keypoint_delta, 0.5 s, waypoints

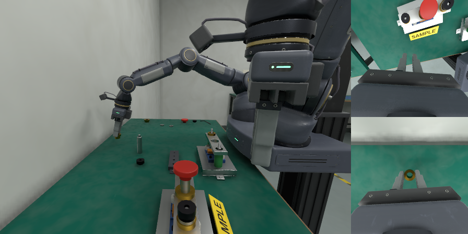R -263 249 720, -24 97 -2, -7 0 100, 30. L 115 97 208, 0 100 0, 37 0 93, 15. Base. Camera 314, 0 23 97, 100 -1 0

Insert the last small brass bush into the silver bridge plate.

R631428433499501530503501470 L500500500500500500500500500 B500500500
